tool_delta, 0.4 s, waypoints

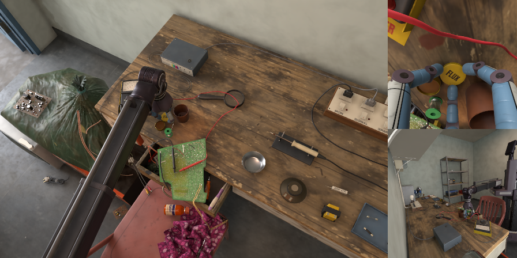R -214 1044 611, 0 100 0, 99 0 13, 36, tips 0 -25 146, 23 13 146, -24 14 146. Camera 1059, -9 88 46, 100 10 0

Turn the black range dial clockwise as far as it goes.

R503501500500500522485t500504499i494497498m506497498
